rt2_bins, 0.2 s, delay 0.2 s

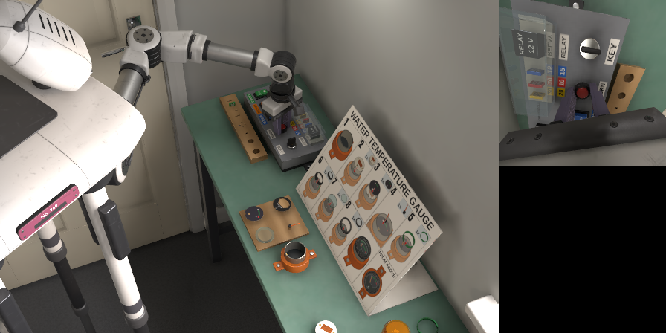R 758 -122 63, 0 0 -100, -99 12 0, 25. Base. Camera -347 -982 1514, 49 44 -76, 64 -77 -3

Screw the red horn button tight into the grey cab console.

0 128 128 128 128 128 49 254 128 128 128
